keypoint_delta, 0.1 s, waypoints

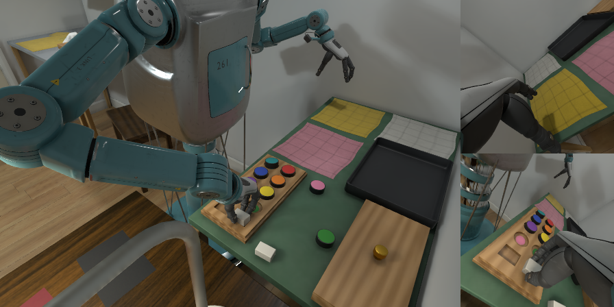R 21 515 442, 0 100 -1, 69 0 73, 23, tips 14 25 125, 21 62 126, 4 64 126. L 408 408 1052, 0 100 0, -84 0 54, 96, tips 15 12 123, 21 -106 124, 4 -106 125. Base. Camera 552, 0 60 80, 100 1 0

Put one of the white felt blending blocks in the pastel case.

R501500500496500495505500505t500497500i500504500m500503500 L499501500501500500501500500
